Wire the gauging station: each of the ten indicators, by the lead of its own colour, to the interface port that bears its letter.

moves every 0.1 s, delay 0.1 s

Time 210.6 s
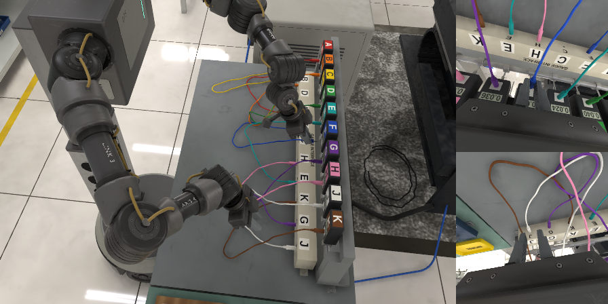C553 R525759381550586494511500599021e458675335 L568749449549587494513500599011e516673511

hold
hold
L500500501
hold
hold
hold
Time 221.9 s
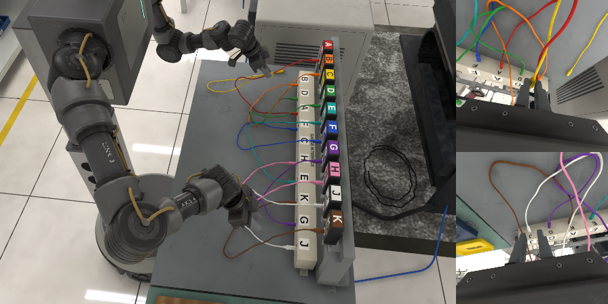C553 R525759381550586494511500599021e458675335 L541756533550587504493499600011e449742558

L495498436499512500500
L494498436500512500500
L494499437500512500500
L495499438499512500500
L495499438499512500500
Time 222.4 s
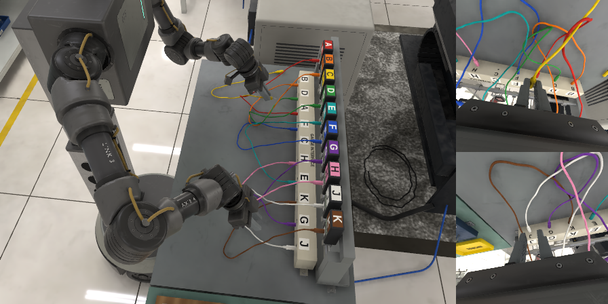C553 R525759381550586494511500599021e458675335 L538756500550586494514499599011e459740553

L494499438499512500500
L496501440500510500500
L504514449
L514528462500498500500
L523543479499491501500
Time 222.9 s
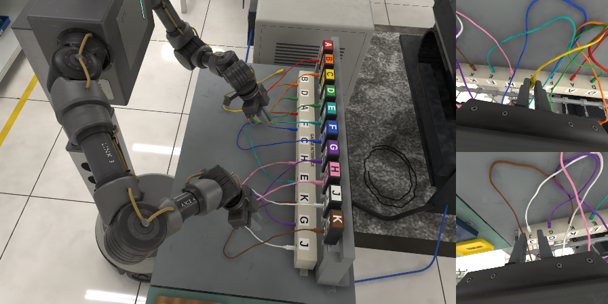C553 R525759381550586494511500599021e458675335 L538759473549586487528499596011e469737541

L528549492499487500500
L530549501499487500500
L530542505499489500500
L526528506499494500500
L520515505e510492495
